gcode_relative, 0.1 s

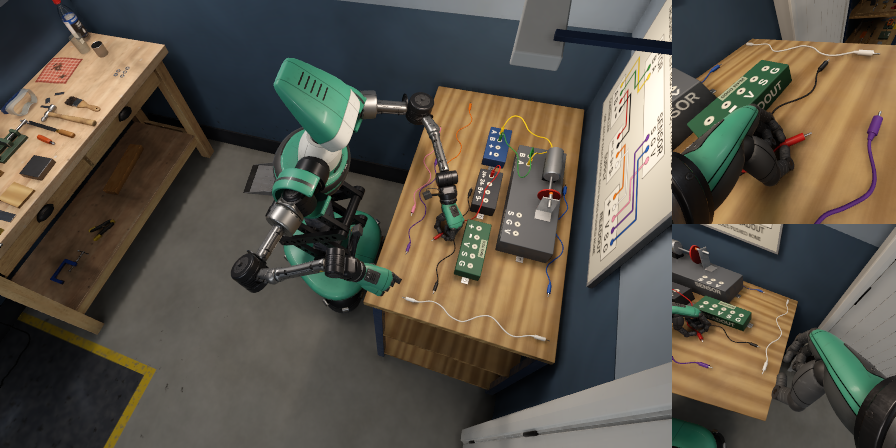R 414 -395 231, 0 35 -94, 100 -8 -3, 9, tips 18 30 106, 18 64 108, 7 43 74, -10 40 66, -22 39 59. L 538 -86 -4, -23 -28 -93, -80 60 2, 0, tips 18 -36 106, 19 -56 107, 7 -43 74, -10 -40 66, -22 -39 60. Base. Camera 558 -827 1347, -26 43 -86, 93 34 -11

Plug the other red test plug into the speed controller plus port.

T2 G91 G1 X0.0 Y0.0 Z0.0 A0.0 B0.0 C0.0 S0.4
T2 M100 (thumb) 0.0 -3.2 -1.8
T2 M100 (index) -0.3 3.5 -1.8
T2 M100 (middle) 0.0 -0.6 -2.5
T2 M100 (ring) 0.1 -0.3 -2.6
T2 M100 (little) 0.0 0.0 -2.0
